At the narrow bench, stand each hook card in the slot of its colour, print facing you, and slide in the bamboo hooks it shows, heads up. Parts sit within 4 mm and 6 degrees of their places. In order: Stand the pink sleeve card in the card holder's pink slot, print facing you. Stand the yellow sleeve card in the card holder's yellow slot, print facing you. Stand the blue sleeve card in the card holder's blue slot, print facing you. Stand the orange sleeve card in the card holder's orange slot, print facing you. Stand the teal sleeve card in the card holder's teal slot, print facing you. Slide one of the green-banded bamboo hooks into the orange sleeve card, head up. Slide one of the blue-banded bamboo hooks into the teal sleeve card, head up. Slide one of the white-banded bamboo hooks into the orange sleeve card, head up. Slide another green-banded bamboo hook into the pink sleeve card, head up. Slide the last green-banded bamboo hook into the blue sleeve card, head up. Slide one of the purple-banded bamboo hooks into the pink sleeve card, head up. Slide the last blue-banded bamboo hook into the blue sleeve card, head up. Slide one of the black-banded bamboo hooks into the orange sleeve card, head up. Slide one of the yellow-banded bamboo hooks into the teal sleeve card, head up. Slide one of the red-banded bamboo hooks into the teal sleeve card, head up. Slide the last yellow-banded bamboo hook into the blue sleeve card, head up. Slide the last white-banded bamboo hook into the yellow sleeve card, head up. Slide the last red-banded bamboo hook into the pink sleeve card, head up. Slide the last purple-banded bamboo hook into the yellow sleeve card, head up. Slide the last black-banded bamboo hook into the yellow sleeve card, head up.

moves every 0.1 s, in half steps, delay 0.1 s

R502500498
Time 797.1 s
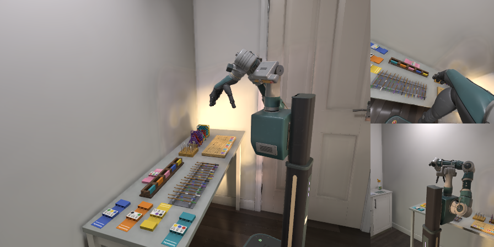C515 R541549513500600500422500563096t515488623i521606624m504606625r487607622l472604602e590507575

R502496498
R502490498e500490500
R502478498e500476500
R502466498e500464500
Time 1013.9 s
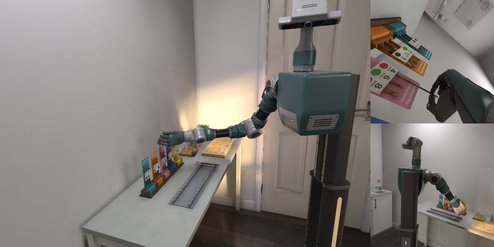C515 R458599538406500534466489407000t517537606i519552608m506544570r490541563l478540557e592596563

R502536498498500500500
R500524498
R500510498
hold
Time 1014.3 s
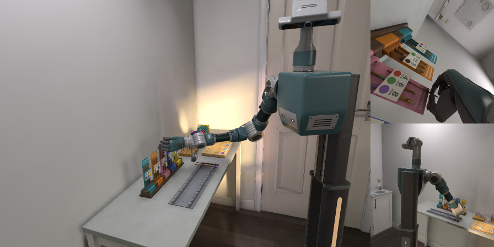C515 R458605538406501534466489407000t517537606i519552608m506544570r490541563l478540557e592598560

hold
R505498497t501502500
R507496495500500498500t500501500i500499500
R525488491497504485500t500499500i500501500
R544480485494506470500t500498500
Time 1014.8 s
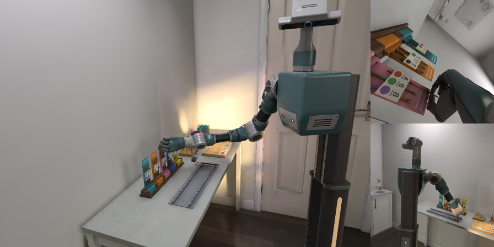C515 R459604537406504535465489407000t517537607i519552608m506544570r490541563l478540557e593597562

R565476486490508453500t500498500i500502500
R574480492487510440500t500495500i499508500m500500501r500500501l500500501e504402593
R577490503485512431500t500491500i498512500m500500502r500500502
R577504511485512429500t500494500l500500502
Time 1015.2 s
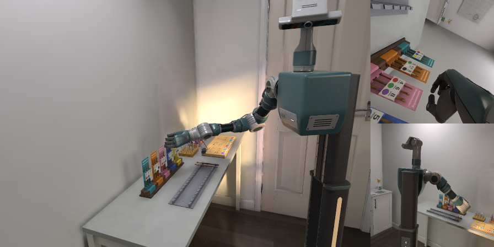C515 R474602536418542538457497410005t517531607i518560608m506543571r490541563l478540557e595580578

R579518524485512427500t500498500m500500502r500500502
R581532530485512427500m500500502
R585546541487512428500m500500502r500499501l500499501
R586560548487512429500
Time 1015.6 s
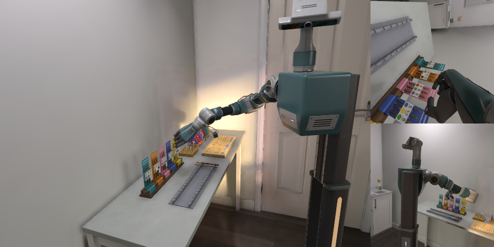C515 R489608540446575538452510413010t517529607i517565608m506543573r490541565l478540559e592558589

R584574556488512434500l501499501
R581586559489510438500
R577596560492508445500
R571598557492506451500
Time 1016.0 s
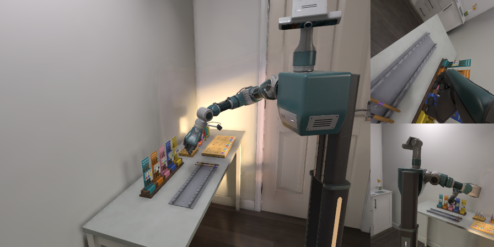C515 R506625552487593535454525415010t517529607i517565608m506543574r490540566l479539560e593553591

R561596550494506462500
R548586543496504472500
R532568530498502483500
R519546516
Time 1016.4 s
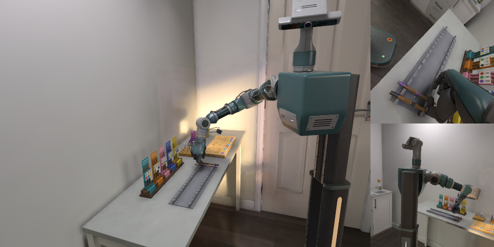C515 R519645562512594531459533415010t517529607i517565608m506543574r490540566l479539560e593560589

R509522504
R504506501
hold
hold
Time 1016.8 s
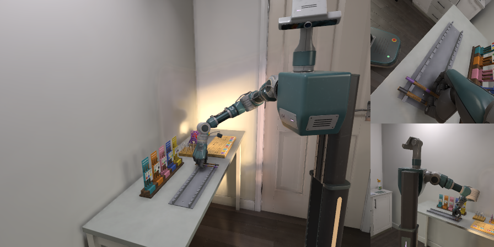C515 R520648563512594531459533415010t517529607i517565608m506543574r490540566l479539560e593561588

R500498498
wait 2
R501508496500502500500t500505500i501495500
R501516496500504498500
R501516496i500495500
R502508498t500502500i500495500
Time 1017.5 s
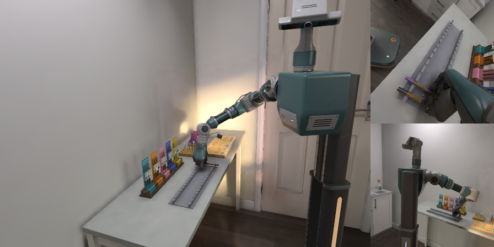C515 R519650563514594531458533416004t517533607i518561608m506543574r490540566l479539560e593563587

R502502498i500495500
Rt500501500i501495500
Rt500502500i501495500
Rt500503500i501495500
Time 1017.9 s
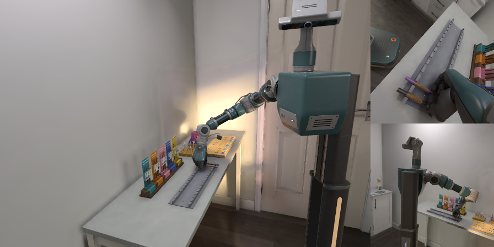C515 R519651563514594531458533416000t517535607i519555609m506543574r490540566l479539560e593563587

Rt500500499i500499499
Rm500500499r500500499l500500499
Rl500500498
Rt500502499i500498499m500500498r500500498
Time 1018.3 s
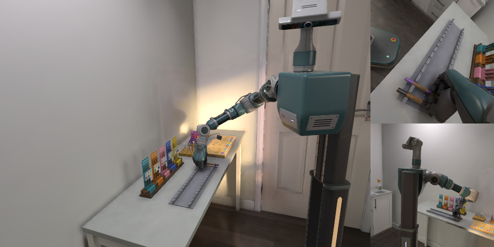C515 R519651563514594531458533416000t517535606i519555608m506543573r491540565l479539559e593563587

hold
R502498498m500500498l500501499
R502496498t501502499m500500498r499501498l500501498
R502488498
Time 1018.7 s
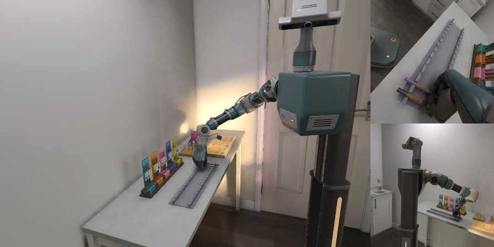C515 R519651563514594531458534416000t517535606i519554608m506543571r491540564l479539557e593563587

R502478498
R502468498i500498499m500500499
R500460498r500500499
R489458495501500506500
